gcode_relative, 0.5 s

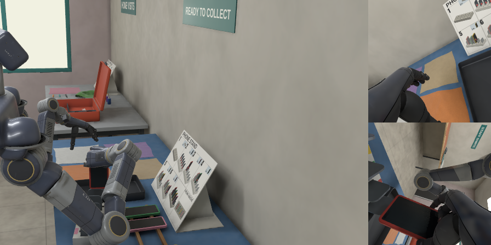R 376 137 219, 30 82 -49, -94 35 0, 45, tips 14 7 125, 14 88 125, 6 45 63, -10 43 56, -22 42 51. L 399 450 202, 17 3 -99, -97 -17 -17, 96, tips 15 12 123, 21 -106 124, 4 -106 125, -13 -107 122, -28 -104 102. Base. Camera -23 -1289 820, 45 85 -28, 89 -46 4

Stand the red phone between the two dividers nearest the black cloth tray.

T1 G91 G1 X-16.3 Y16.4 Z-7.1 A0.2 B-0.1 C0.0 S29.6
T2 G91 G1 X0.1 Y0.3 Z-0.2
